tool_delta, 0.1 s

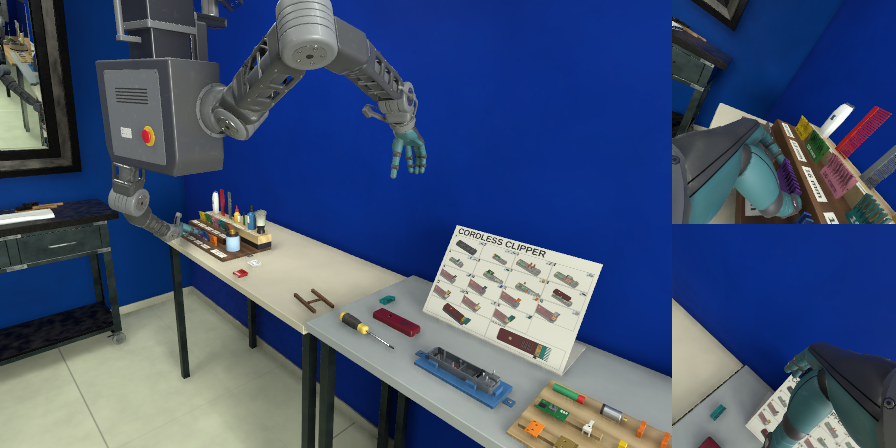R 195 194 1136, 0 100 0, 59 0 81, 96, tips 15 -12 123, 21 106 124, 4 106 125, -13 107 122. L -636 627 1845, 67 38 64, 69 0 -73, 29, tips 15 -16 125, 15 -76 126, 6 -45 63, -10 -42 56. Base. Camera 1534, 1 30 95, 100 -3 0

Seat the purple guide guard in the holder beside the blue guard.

R500500500t500500500 L500500501500500500505t500504500i500496500m500500500r500501500 B500500500
